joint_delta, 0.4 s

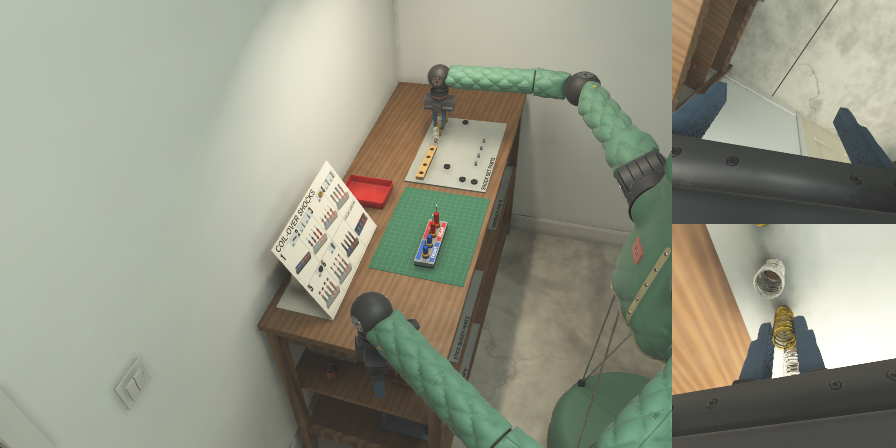R joints -32 86 34 75 86 -90 -88, 562 -973 63, 1 0 -100, -94 33 -1, 21. L joints 91 46 -77 96 92 -103 50, 821 257 230, 0 0 -100, 0 100 0, 110. Torso joints 581. Base. Camera 755 1018 1395, 10 -73 -67, -99 -3 -12

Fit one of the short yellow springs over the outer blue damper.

R544498535528480420523479 B500500500
